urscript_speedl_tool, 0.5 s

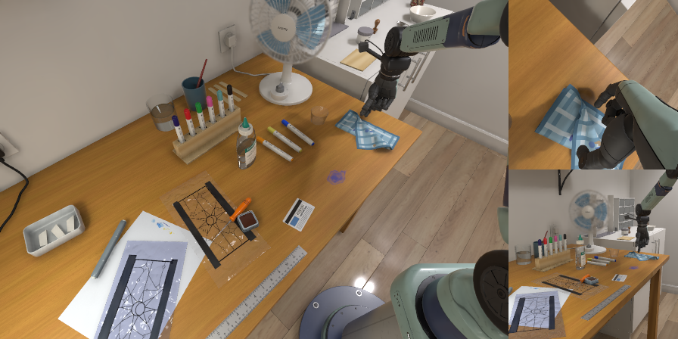R 363 574 680, -39 80 -45, 52 59 61, 43, tips 14 7 119, 15 87 121, 6 44 74, -10 41 65, -22 40 58. Camera 619, -1 79 61, 100 1 0

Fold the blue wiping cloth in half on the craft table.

speedl(in_tool([-0.079, -0.102, -0.031, -0.72, 0.00, 0.00]), a=5)
rq_move(140)
set_thumb([0.000, 0.000, 0.000])
set_index([0.000, 0.000, 0.000])
set_middle([0.000, 0.000, 0.000])
set_ring([0.000, -0.002, 0.003])
set_little([-0.001, -0.002, 0.003])
